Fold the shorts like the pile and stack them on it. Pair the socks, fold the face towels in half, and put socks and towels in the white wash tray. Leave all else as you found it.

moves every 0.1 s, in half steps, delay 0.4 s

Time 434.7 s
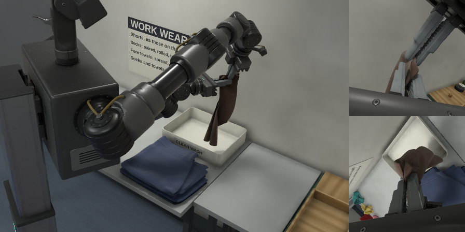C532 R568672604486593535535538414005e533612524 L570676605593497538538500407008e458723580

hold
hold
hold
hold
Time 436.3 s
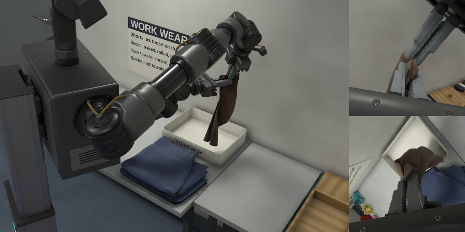C532 R568672604486593535535538414005e533612524 L570676605593497538538500407008e458723580

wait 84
R501500498501500498510
R501498498501500498505
hold
hold
R498500499498500499508
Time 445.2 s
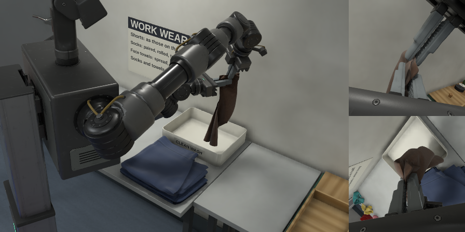C532 R568672604486592535535538414014e534612524 L570676605593497538538500407007e458723580

hold
R501498498499500502516
R502496497
R502494497500498500505
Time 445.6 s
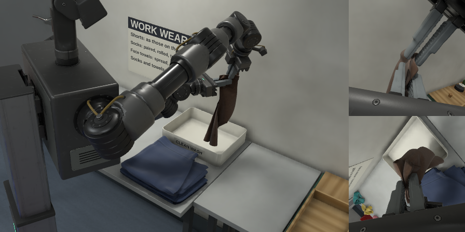C532 R568671604486593535535538414011e534611524 L570676605593497538538500407007e458723580

R501478491
R502462485500500500505
R509452475
R513454468502500501507
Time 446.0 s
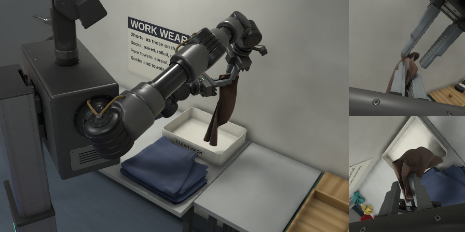C532 R569671604486593535535538414031e534611524 L570677606592497538538500407007e458723580

R517470466510500504500
R518486467521500508507
R522498464529500513500
R527502460532500513507
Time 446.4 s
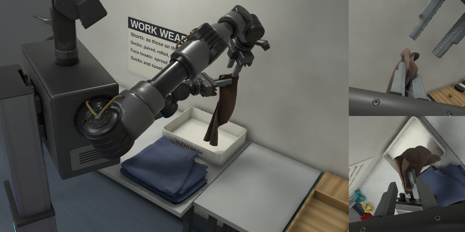C532 R570662599486592536535539415043e535605520 L570676606592497538538500407007e458723580

R529506457532500513500
R532512456532500513507
R537522452532500513500
R541532448532498513506
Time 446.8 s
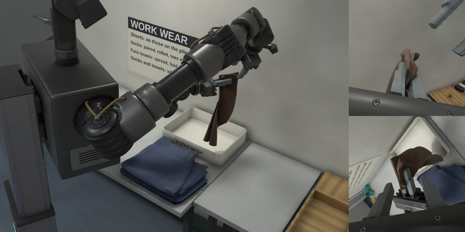C532 R574662593480584550532554422057e548604502 L570676606593497538538500407007e458723580

R545544443531498514500
R546552441529500513500
R532540459521500508500 L500500500
R513516482510500504500
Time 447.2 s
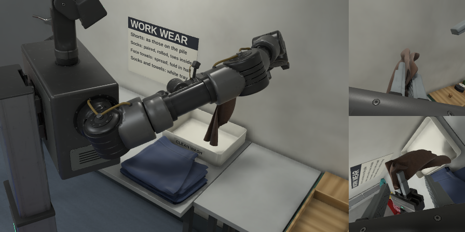C532 R582666582472568568526574438070e561613481 L570676606593497538538500407007e458723580

hold
hold
hold
L501500498506500501500
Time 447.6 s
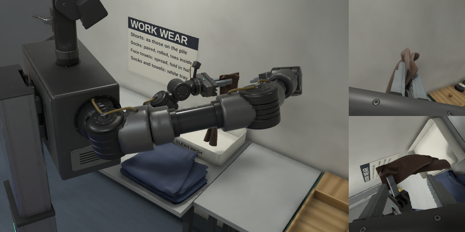C532 R588673575469557576522582447070e566625470 L570677605592497538538500407007e458723580

L501500498532498513500
L500500500562498524500e500494542
L499498502582496531500
L499498502587498535500e501488559
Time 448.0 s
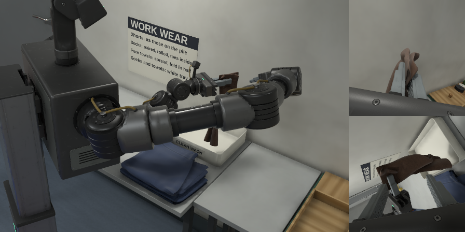C532 R588673575469558576522582447070e566625470 L570677605592496538538503408007e457723580

L500500500587496535500
L500500500587496535500e501482555
L501500498584496535500
L500498500586496536500
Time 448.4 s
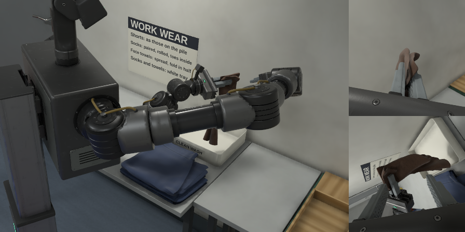C532 R588672576469558576522582447070e566625470 L570677605592496538535550421007e457722589

L500500500584498535500e505480550
L500498500587498535500
L499498502587496535500
L500500500587496535500e506474544
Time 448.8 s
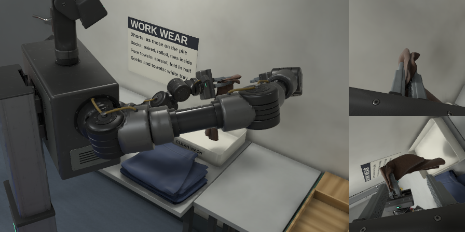C532 R588672575469558576522582447070e566625470 L570677605592496538519591464007e458718598

L500498500587496535500
L500500500587496535500e508468545
L500500500586496536500
L500500500584496535500
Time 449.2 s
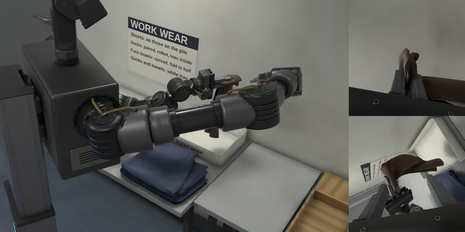C532 R588672575469558576522582447070e566625470 L570676606592496538493596528007e459714607

L500500500584496535500e511470535
L498500499587498535500
L500498500587498535500
L500500500579496532500e511468528
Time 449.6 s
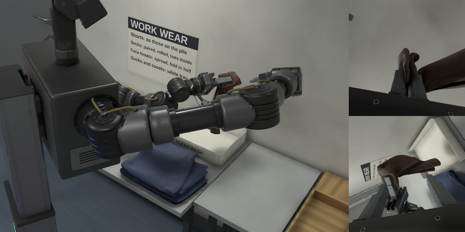C532 R588673576469558576522582447070e566625470 L570676606592496538474566570007e461708615

L500498500553498521500
L500500500524498510500
hold
hold
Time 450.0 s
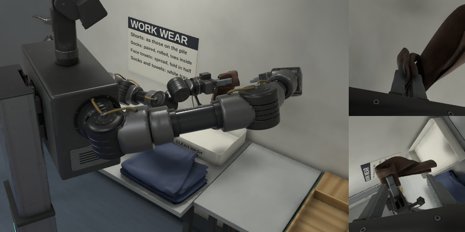C532 R588672576469558576522582447070e566625470 L570677606592496538462505593007e463702621

hold
hold
hold
hold
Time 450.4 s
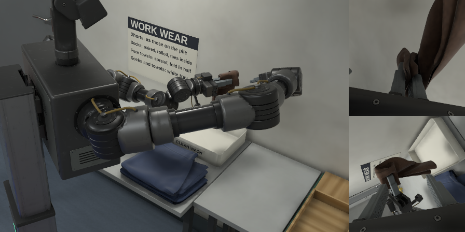C532 R588672575469558576522582447070e566625470 L570677606592496538462500592007e463701622

hold
hold
hold
hold
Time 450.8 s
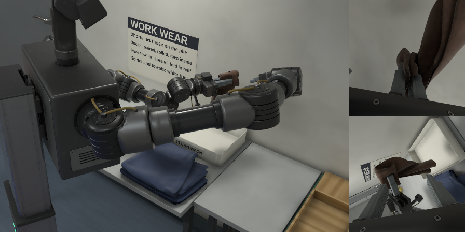C532 R588672576469558576522582447070e566625470 L570677606592496538462500592007e463701622

hold
hold
hold
hold
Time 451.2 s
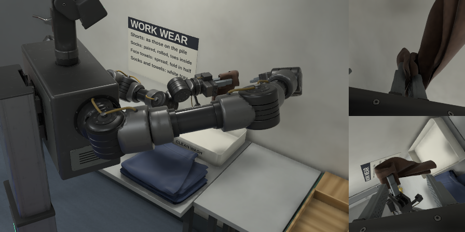C532 R588672576469558576522582447070e566625470 L570677606592496538462500592007e463701622

hold
hold
hold
hold
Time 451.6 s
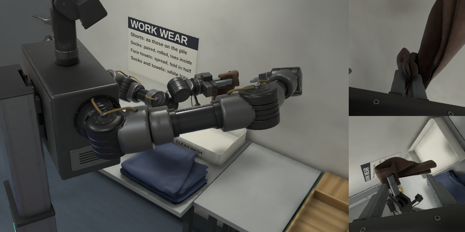C532 R588672576469558576522582447070e566625470 L570677605592496538462500592007e463701622

hold
hold
hold
hold
